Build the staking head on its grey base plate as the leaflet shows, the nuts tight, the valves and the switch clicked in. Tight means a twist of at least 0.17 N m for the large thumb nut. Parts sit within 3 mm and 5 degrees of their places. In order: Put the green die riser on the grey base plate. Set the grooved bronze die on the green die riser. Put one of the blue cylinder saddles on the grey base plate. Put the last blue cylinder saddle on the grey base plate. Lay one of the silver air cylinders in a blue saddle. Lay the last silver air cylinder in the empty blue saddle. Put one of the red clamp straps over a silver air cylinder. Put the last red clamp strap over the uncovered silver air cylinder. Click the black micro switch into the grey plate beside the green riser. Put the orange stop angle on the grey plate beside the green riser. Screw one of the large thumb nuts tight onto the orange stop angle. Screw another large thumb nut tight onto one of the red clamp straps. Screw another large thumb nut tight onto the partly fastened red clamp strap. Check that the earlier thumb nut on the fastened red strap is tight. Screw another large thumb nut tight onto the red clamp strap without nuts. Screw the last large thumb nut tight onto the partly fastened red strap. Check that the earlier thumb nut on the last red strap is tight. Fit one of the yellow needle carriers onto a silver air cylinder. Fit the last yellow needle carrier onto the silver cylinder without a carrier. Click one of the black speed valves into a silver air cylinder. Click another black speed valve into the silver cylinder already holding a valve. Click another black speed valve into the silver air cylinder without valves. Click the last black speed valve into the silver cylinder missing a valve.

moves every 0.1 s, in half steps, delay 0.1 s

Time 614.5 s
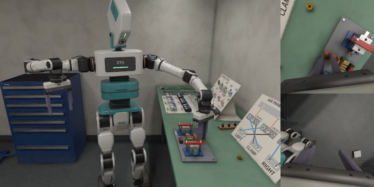C517 R390603497500600500423500436100e333547544 L588647492500600500414500449023e585572567

L500500500500550500500
L500500500500516500500
hold
hold
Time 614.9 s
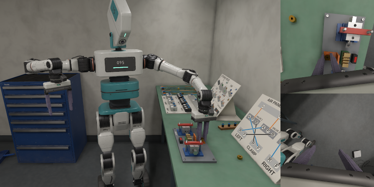C517 R390603497500600500423500436100e333547544 L588647492500600500402500478023e585571567

L500500500500500500510
L500500500500500500508
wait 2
L500500500500480500500
L500500500500446500500
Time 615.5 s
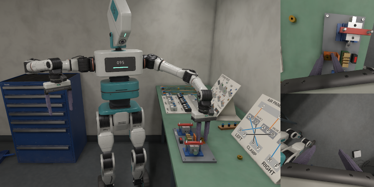C517 R390603497500600500423500436100e333547544 L588647492500600500402500478031e585571567

L500500500500418500500e497512503
L500500500500400500500
L500500500500390500500
L500500500500388500500
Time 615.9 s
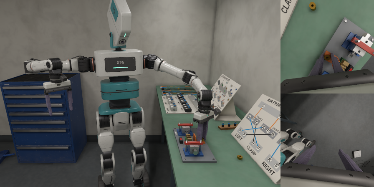C517 R390604497500600500423500436100e333547544 L588647492500600499429500429031e585573568

L500500500500388500500
L500500500500386500500
L501500501500386500500
L501500501500388500500
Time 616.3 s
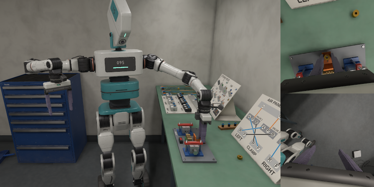C517 R390603497500600500423500436100e333547544 L588647492500600500508500400031e584574567

L500500500500388500500
L500500500500386500500
L500500500500386500500
L500500500500388500500
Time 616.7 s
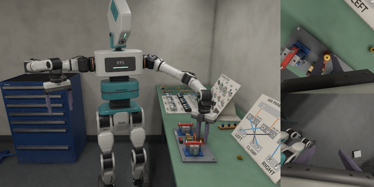C517 R390603497500600500423500436100e333547544 L588647492501600500581500441031e583576567

L500500500500388500500
L500500500500388500500e492516500
L500500500500388500500
L500500500501388499500
